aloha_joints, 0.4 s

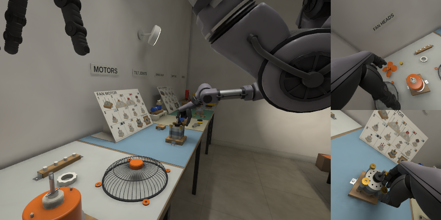R joints -10 42 92 24 -48 31, 434 -552 105, 0 0 -100, 93 -36 0, 24, tips 15 27 124, 22 66 125, 5 66 125, -11 40 66, -27 38 59. L joints 40 -20 98 -20 -101 -3, 602 157 394, 0 0 -100, -100 0 0, 96, tips 15 12 123, 26 -105 124, 5 -106 125, -16 -106 122, -40 -102 103. Torso joints 605. Base. Camera 406 342 360, 15 -97 -20, -99 -16 5
[0.705, -0.350, 1.712, -0.356, -1.762, -0.049, 1.00, 0.015, 0.012, 0.123, 0.026, -0.105, 0.124, 0.005, -0.106, 0.125, -0.016, -0.106, 0.122, -0.040, -0.102, 0.103, -0.177, 0.736, 1.601, 0.417, -0.835, 0.536, 0.25, 0.015, 0.027, 0.124, 0.022, 0.066, 0.125, 0.005, 0.066, 0.125, -0.011, 0.040, 0.066, -0.027, 0.038, 0.059, 0.605, 0.000, 0.000, 0.000]

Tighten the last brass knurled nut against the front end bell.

[0.705, -0.350, 1.712, -0.356, -1.762, -0.049, 1.00, 0.015, 0.012, 0.123, 0.026, -0.105, 0.124, 0.005, -0.106, 0.125, -0.016, -0.106, 0.122, -0.040, -0.102, 0.103, -0.175, 0.733, 1.600, 0.413, -0.835, 0.535, 0.15, 0.015, 0.032, 0.124, 0.022, 0.061, 0.125, 0.005, 0.061, 0.125, -0.012, 0.040, 0.066, -0.027, 0.038, 0.059, 0.605, 0.000, 0.000, 0.000]
